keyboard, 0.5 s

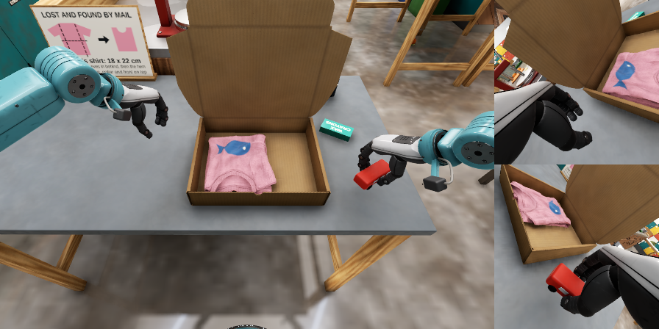R 293 460 333, 0 100 0, -53 0 85, 30, tips 15 23 124, 21 68 125, 4 69 125. L -226 414 440, 0 100 0, -42 0 -91, 32, tips 15 -24 125, 21 -70 126, 4 -70 125. Base. Head 0 52. Camera 557, 0 79 62, 100 0 0

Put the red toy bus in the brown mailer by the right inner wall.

R> a37 r8 w23 e7 x15
